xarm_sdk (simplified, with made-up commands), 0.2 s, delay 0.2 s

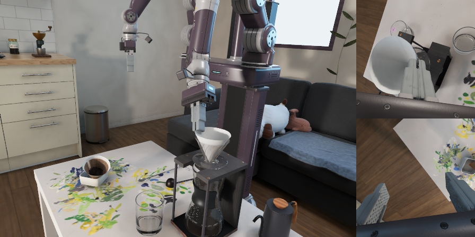R 369 -277 969, 0 0 -100, 45 89 0, 94. L 458 298 872, 35 49 -80, 17 -87 -46, 2. Camera 916 753 1108, -61 -73 -31, -78 63 5
right.set_servo_cartesian([368.5, -277.1, 969.1, 179.9, -0.3, 153.3])
right.set_gripper_position(850)
left.set_servo_cartesian([458.0, 298.3, 872.5, -150.0, -23.0, -2.0])
left.set_gripper_position(20)

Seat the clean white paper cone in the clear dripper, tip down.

right.set_servo_cartesian([368.4, -277.3, 969.1, 179.8, -0.3, 153.3])
left.set_servo_cartesian([457.6, 297.8, 872.0, -150.1, -22.9, -1.9])
left.set_gripper_position(182)
